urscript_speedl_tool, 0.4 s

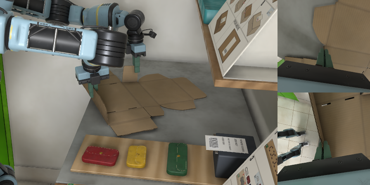R -140 653 1337, 0 96 26, 93 -10 36, 3. L 18 635 1544, 7 100 1, 34 -1 -94, 2. Base. Camera 694, 2 43 90, 100 -4 0

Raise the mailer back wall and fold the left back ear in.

speedl(in_tool([0.000, 0.000, 0.000, 0.00, 0.00, 0.00]), a=5) # right
rq_move(245) # right
speedl(in_tool([-0.001, 0.001, 0.000, -0.01, -0.01, 0.02]), a=5) # left
rq_move(246) # left
set_base([0.000, 0.000, 0.000])
